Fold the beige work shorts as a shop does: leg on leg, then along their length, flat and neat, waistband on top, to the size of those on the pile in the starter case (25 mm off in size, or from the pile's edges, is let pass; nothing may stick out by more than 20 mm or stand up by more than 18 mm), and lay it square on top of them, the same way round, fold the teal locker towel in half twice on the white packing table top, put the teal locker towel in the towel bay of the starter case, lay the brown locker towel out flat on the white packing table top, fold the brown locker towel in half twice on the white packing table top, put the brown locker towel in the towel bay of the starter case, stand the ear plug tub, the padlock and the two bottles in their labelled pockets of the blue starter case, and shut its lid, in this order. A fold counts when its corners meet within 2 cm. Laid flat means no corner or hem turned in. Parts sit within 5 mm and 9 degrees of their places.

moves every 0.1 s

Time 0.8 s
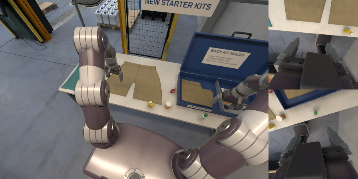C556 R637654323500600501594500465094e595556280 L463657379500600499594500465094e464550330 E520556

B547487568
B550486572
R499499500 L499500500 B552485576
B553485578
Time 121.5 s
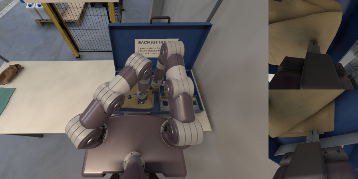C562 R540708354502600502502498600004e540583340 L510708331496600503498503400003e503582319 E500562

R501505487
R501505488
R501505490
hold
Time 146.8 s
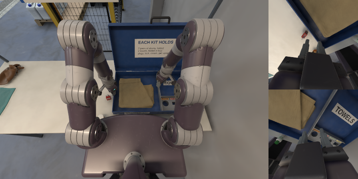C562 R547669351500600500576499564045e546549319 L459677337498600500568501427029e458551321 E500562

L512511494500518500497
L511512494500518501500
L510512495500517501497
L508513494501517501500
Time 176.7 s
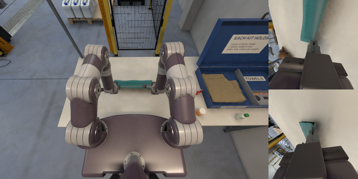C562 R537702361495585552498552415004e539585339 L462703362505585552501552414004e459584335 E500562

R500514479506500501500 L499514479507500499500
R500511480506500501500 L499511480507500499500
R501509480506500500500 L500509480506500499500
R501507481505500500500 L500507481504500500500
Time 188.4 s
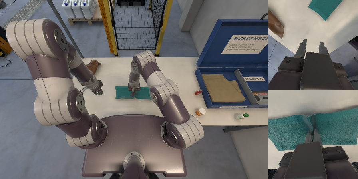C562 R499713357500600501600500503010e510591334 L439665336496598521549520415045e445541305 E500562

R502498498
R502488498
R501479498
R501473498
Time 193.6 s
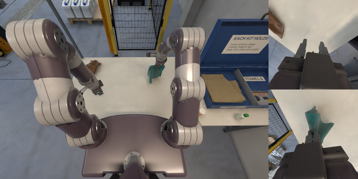C562 R545667394500596526500526404008e545562330 L439665335496598521549520415045e444541304 E500562

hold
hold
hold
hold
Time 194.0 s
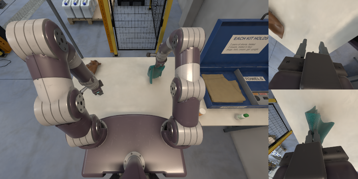C562 R545667394500596526500526404008e545562330 L439665335496598521549520415045e444541304 E500562

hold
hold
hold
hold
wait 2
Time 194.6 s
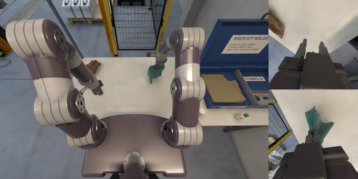C562 R545667394500596526500526404008e545562330 L439665335496598521549520415045e444541304 E500562

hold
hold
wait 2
R500499499500491498500
R500499499500481495500
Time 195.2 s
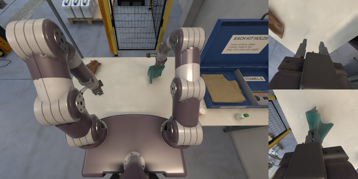C562 R545667394500597526510526404008e545562330 L439665335496598521549520415045e444541304 E500562

R500499499500475493500
R500499499500471492500
R500499498500467492500
R500499498500463491500
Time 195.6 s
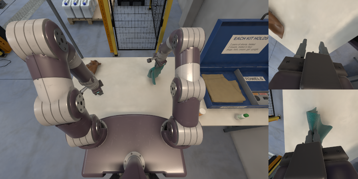C562 R544667393499597526555522419008e545562330 L439665335496598521549520415045e445541304 E500562

R501499499500461490500
R501499499500459489500
R500499499501457489500
R500498499501456489500
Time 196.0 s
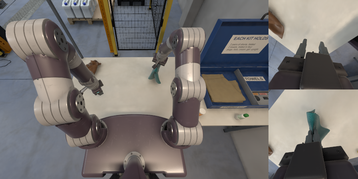C562 R545667393499596526594509468008e545562330 L439665335496598521549520415045e444541304 E500562

R500498499500455488500
R500499499500455488500
R500500499500455488500
R500499499500455488500
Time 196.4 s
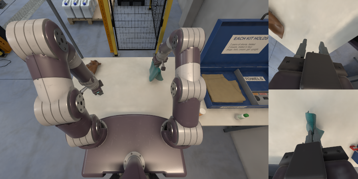C562 R545667393500597526593491535008e545562330 L439665335496598521549520415045e444541304 E500562

R500499499500456488500
R500499499501461490500
R500499499501476494500
R501499499500492498500
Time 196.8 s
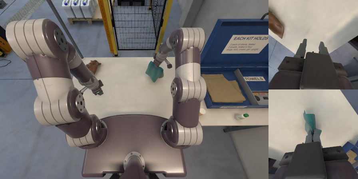C562 R545667394500597526566481572008e545562330 L439665335496598521549520415045e444541304 E500562

hold
hold
hold
hold
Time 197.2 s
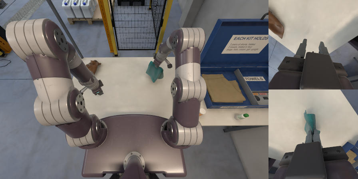C562 R545667394500597526567481572008e545562330 L439665335496598521549520415045e444541304 E500562

R500498498500483495500
R500498499500468492500
R500499499500466491500
R500500499501469492500
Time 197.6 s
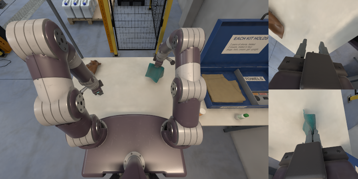C562 R545667394500597526529475593007e545562330 L439665335496598521549520415045e444541304 E500562

R500499499501472493500
R500499498500477494500
R500501494501487496500
R501504490502496499500
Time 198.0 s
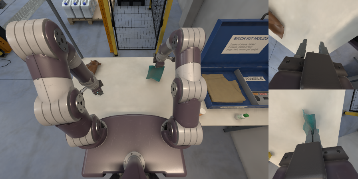C562 R545668392500596527501473596007e545562329 L439665335496598521549520415045e444541304 E500562

R501506488502499500500
R501507486502500500500
R501508485502500500500
R501509484503499500500
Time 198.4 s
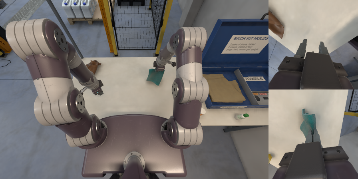C562 R545672386500595530501470595007e545561328 L439665335496598521549520415045e444541304 E500562

R500511483503499500500
R501512482503500500500
R501513481503500499500
R501514481504500500500
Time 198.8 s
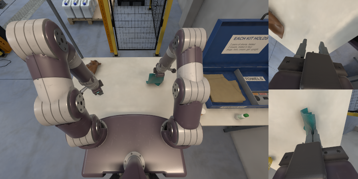C562 R545678379500594534500466594007e545561328 L439665335496598521549520415045e444541304 E500562

R500515481505500500500
R501516480504500500500
R501516479504500500500
R501517479505500500500
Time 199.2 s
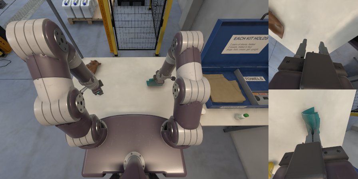C562 R545685370500591540501460591007e546565329 L439665335496598521549520415045e444541304 E500562

R501517479505500500500
R501518479505500500500
R501518479505500500500
R501517478505500500500
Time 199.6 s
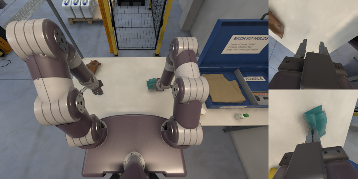C562 R546694361500588547501453588007e546572332 L439665335496598521549520415045e444541304 E500562

R501516479505500500500
R500517479505500500500
R500516479505500500500e501523482 Le500500501
R501515479505500500500
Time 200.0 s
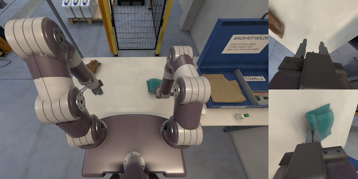C562 R546700353500585553501447585007e546581331 L439664335496598521549520415045e444540304 E500562

R501514476505500500500
R501513478505500500500
R501512480505500500500
R501510480505500500500
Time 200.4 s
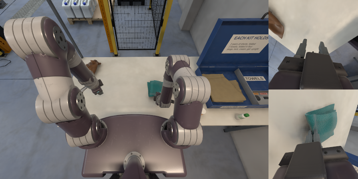C562 R546706344500581559500441581007e547592330 L439664335496598521549520415045e444540304 E500562

R501508480504500500500
R501507481504500500500
R501505483503500500500
R501504484503500500500
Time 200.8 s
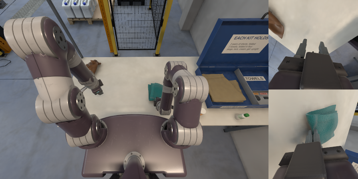C562 R547709337500578563500437578007e547601329 L439664335496598521549520415045e444540304 E500562

R501504485
R501503487502500500500
R500501492
hold
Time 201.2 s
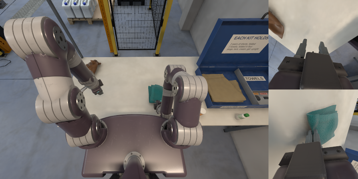C562 R547710332500576565500435576007e548605327 L439664335496598521549520415045e444540304 E500562

hold
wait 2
R499493505497501501500 L502499500500500499500
R499486511493501501500 L504498501501500498503
R498482515491501501500 L505498501501500497500
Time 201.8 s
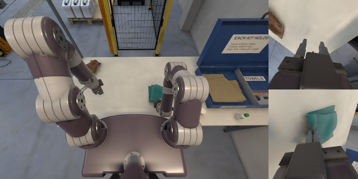C562 R546707335500579561501439579007e547599328 L440663336497598521550520415048e444540305 E500562

R497481516491502502500 L506498501501500497500
R497479516491503503500 L506498502502500497500
R497479516490503503500 L507498501502500497500
R496479516490504503500 L507498502502499496500
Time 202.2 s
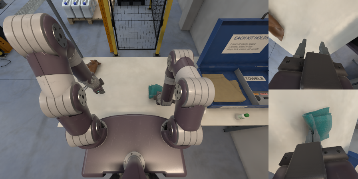C562 R545699342499587549506451587007e546581328 L443663337502597523551519416048e444539306 E500562

R495480515491505503500 L508498503502499496503
R494479516492506503500 L508497502502500496500
R494479516492507503500 L509497503502500496500
R493479515492509504500 L509497503502500495500
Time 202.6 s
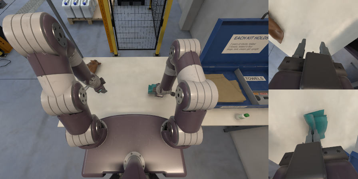C562 R543690349499593538516463591007e544567324 L446662339508596526552518417051e445539306 E500562

R493479515492510504500 L509497503502500495503
R492479515492512504500 L509497504503500495500
R491479515492514504500 L510497503503500495500
R490479515492515504500 L511496503502500495500
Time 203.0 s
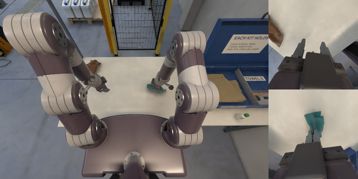C562 R539681356499596527535475590007e541559321 L450661341515595529554517418054e445539306 E500562

R490481514493516504500 L511496503502500494503
R490483513494516504500 L511497504502500494500
R489484512494517503500 L511497505503499494500
R490485510495518503500 L511496504503499495500
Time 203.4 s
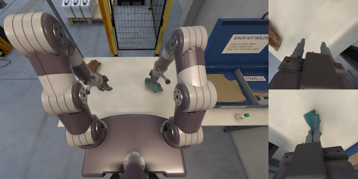C562 R535673362498598517557487581007e539555320 L455659343522592532556515419057e445539306 E500562

R491488509496518503500 L511496504503500495503
R491491508497517503500 L511496504503500494500
R491493507498517502500 L511496504503500494500
R492493507498517502500 L512496504503500494500
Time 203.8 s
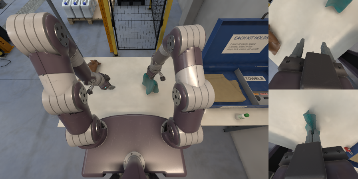C562 R531669366498599513577493563007e537554320 L460658345529588536558514419060e445539307 E500562

R492493507498516502500 L512497504503500494504
R492494507499517502500 L512497505503500494500
R492494506499517502500 L512496505503500494500
R492494505498517502500 L512495504503500494500
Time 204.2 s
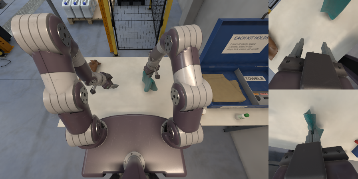C562 R527667369498599511591497542007e536555321 L465657347537584540559512420064e446540308 E500562

R492494506498517502500 L512496504502499494503
R492494506499517502500 L511496505502499494500
R492494505499518502500 L511496505503500494500
R493495504499518501500 L512496504503500494500
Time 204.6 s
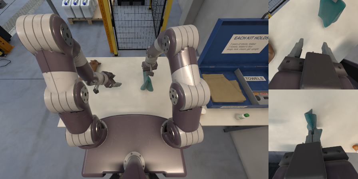C562 R523664372498600509599501517007e534555321 L470655350544579543561509421067e446541310 E500562

R493496504499517501500 L512496503503500494504
R493496505499516501500 L511496503503500494500
R493496504499516501500 L511496504503500494500
R494496503499517501500 L511497504503500495500
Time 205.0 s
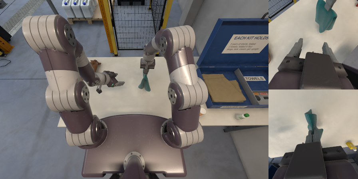C562 R520663374499600507600502491006e532556322 L475654352550573546562507422071e447543312 E500562

R494496503499516501500 L511497504502500495500
R494496503500516501500 L511496504502500494500
R494497502500516501500 L510496503503500495504
R495497502500515501500 L509497503503499495500
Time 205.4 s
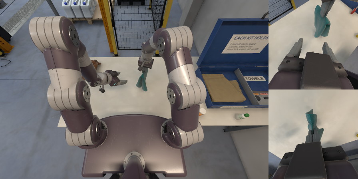C562 R517662376499600506594503467006e531557323 L480653354555567549562505422075e448545314 E500562

R495497502500514501500 L510497503502499495500
R495498501499514501500 L510496503502500495500
R496498500499514501500 L509496503502500496500
R496498500500513501500 L508497503502500496500
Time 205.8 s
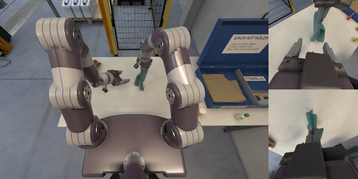C562 R515661377499600505585504448006e530558323 L484652356559562551563503423075e449547316 E500562

R496498500500512501500 L508497503502500496503
R496499500500512501500 L508497502502500496500
R497499500500511500500 L507498502502500496500
R497499499500510500500 L506498502502500497500
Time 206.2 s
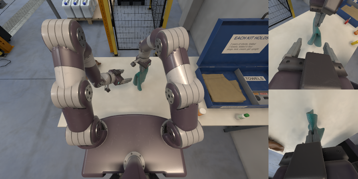C562 R513661377499600505574505433006e529558323 L487651358563557553564501423078e450549319 E500562

R497498499500510501500 L506497501501500497500
R498498499500509501500 L506497501501500497500
R499499499500508500500 L505498501501500498503
L503499500501500499500
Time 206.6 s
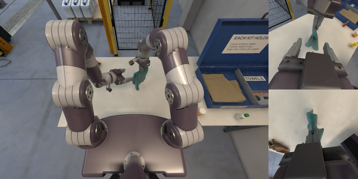C562 R512661377499600505565505424006e528559323 L489650359565554554564500423081e451550320 E500562

hold
hold
R500499499
hold
